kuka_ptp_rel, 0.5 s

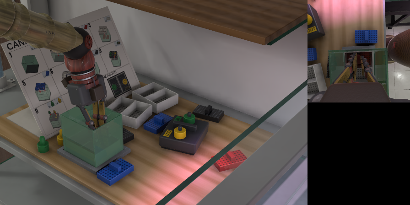R joints -24 5 15 101 -15 61 109, 518 144 915, 5 -23 -97, -97 -22 0, 11. Torso joints 21. Base. Camera -44 -833 1681, 53 69 -50, 79 -61 0

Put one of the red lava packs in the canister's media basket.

PTP_REL {A1 -0.04, A2 0.06, A3 0.02, A4 -0.01, A5 -0.19, A6 0.10, A7 0.08}
GRIP(27.2)
